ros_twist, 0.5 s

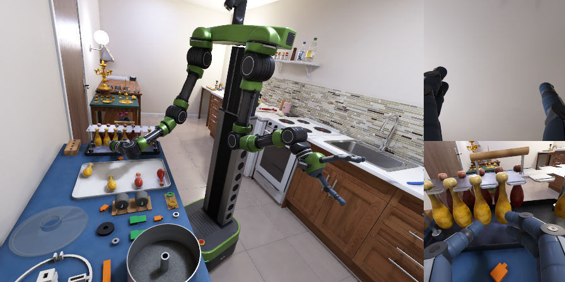R 531 -323 119, -36 -90 -23, -93 37 -1, 30, tips 0 -24 145, 12 23 146, -12 23 146. L 192 732 376, 22 97 8, 2 7 -100, 126, tips 0 75 145, 12 -74 147, -12 -74 147. Base. Camera 864 795 652, -65 -66 -39, -75 65 15

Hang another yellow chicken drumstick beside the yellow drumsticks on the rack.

right_twist: {linear: {x: 0.101, y: 0.036, z: -0.024}, angular: {x: 0.69, y: -0.26, z: 0.00}}
right_gripper: {position: 0.030}
right_thumb: {thumb_x: 0.000, thumb_y: 0.000, thumb_z: 0.000}
right_index: {index_x: 0.000, index_y: 0.000, index_z: 0.000}
right_middle: {middle_x: 0.000, middle_y: 0.000, middle_z: 0.000}
left_twist: {linear: {x: 0.000, y: 0.000, z: 0.000}, angular: {x: 0.00, y: 0.00, z: 0.00}}
left_gripper: {position: 0.126}
left_thumb: {thumb_x: 0.000, thumb_y: 0.000, thumb_z: 0.000}
left_index: {index_x: 0.000, index_y: 0.000, index_z: 0.000}
left_middle: {middle_x: 0.000, middle_y: 0.000, middle_z: 0.000}
cmd_vel: {linear: {x: 0.000, y: 0.000}, angular: {z: 0.000}}
